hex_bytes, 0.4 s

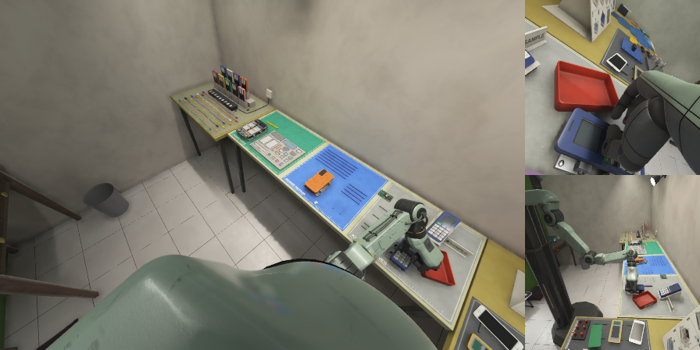R 616 770 175, 7 99 -8, 56 -11 -82, 3, tips 21 41 125, 24 74 131, 8 52 89, -13 48 79. Base. Head 40 52. Camera 806, 0 78 62, 100 0 0

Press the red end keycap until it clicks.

7FF7F8855800800800F328067F7812800800800800800800800800800800800803800800
